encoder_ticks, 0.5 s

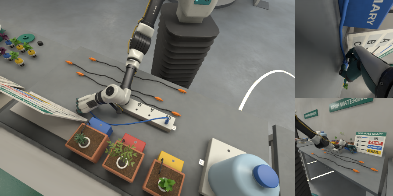R joints 31 24 39 -44 -68 34, 425 -627 6, -58 -54 -61, 69 -73 0, 2, tips 18 34 105, 19 59 107, 7 43 69, -10 40 61, -21 39 56. Torso joints 365. Base. Camera 840 -390 681, -54 13 -83, 10 99 9
2398,2320,2492,1551,1279,2430,2,18,34,105,19,59,107,7,43,69,-10,40,61,-21,39,56,365,0,0,2048

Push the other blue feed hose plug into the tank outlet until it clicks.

2278,2322,2803,1628,1103,2468,0,18,40,102,20,50,103,7,44,64,-10,41,57,-21,40,52,365,0,0,2048
